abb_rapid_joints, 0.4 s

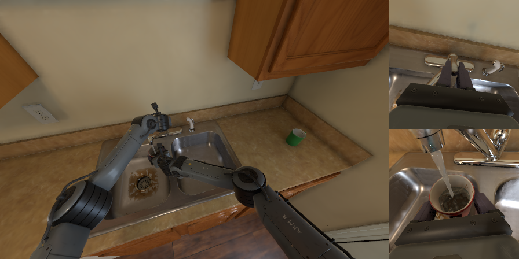R joints 68 0 -102 53 -8 -28 -85, 709 127 948, 76 38 -53, 45 -89 0, 81. L joints 76 3 -65 41 -39 -47 -87, 818 59 1099, 74 6 -67, 7 -100 -1, 18. Torso joints 578. Base. Head -11 47. Camera 238 -16 1631, 67 -14 -73, -20 -98 0
T_ROB_R: MoveAbsJ [68.3,-0.2,-101.8,52.9,-8.5,-27.8,-84.8], vmax, fine, tool0;
T_ROB_R: g_MoveTo 81.5;
T_ROB_L: MoveAbsJ [75.9,2.9,-64.7,40.7,-38.5,-47.4,-87.1], vmax, fine, tool0;
T_ROB_L: g_MoveTo 17.9;
Set_torso [577.8];
Set_base [0.0,0.0,0.0];
Set_head [-11.5,46.9];

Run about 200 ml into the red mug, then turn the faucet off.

T_ROB_R: MoveAbsJ [68.4,-0.1,-101.8,53.2,-8.4,-28.0,-84.8], vmax, fine, tool0;
T_ROB_R: g_MoveTo 71.5;
T_ROB_L: MoveAbsJ [74.8,4.3,-64.9,44.0,-38.9,-48.5,-85.7], vmax, fine, tool0;
T_ROB_L: g_MoveTo 0.1;
Set_base [-0.1,0.1,0.0];
Set_head [-11.4,46.9];
